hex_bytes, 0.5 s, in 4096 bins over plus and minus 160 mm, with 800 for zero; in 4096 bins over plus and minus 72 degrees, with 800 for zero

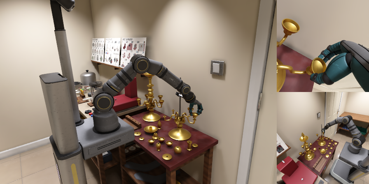R 334 515 1090, -3 100 3, 95 2 33, 36, tips 13 13 104, 20 62 105, 5 62 105. Base. Camera 704, -2 31 95, 100 6 0

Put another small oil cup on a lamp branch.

800809861800800800BCA800800800800800800800800800800800800
